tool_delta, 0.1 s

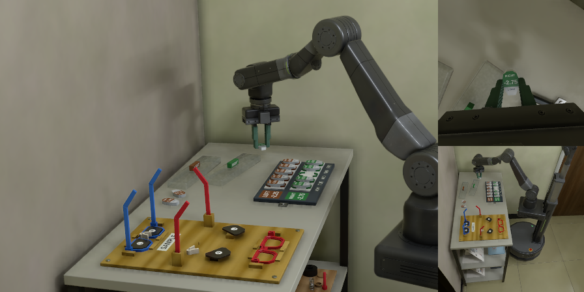R 107 663 2228, 0 100 0, 97 0 24, 27. Base. Camera 720, -1 29 96, 100 4 0

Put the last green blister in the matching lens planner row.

R444517495500499472496 B500500500
